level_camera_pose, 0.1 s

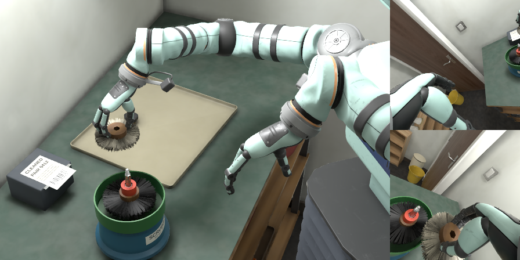R -167 887 1054, 0 100 0, -86 1 -51, 36, tips 13 15 104, 17 64 105, 3 65 105. L 105 701 713, 0 100 0, 95 0 30, 81, tips 13 10 103, 18 -89 104, 3 -90 105. Base. Camera 1147, 0 64 76, 100 0 0
R458722514500600500414501449036t500500500i500500500m500500500 L526675428500600500595500530081t500500500i500500500m500500500 B500500500

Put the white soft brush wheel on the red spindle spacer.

R462721502500600501420501440022t502525494i500485497m501490497
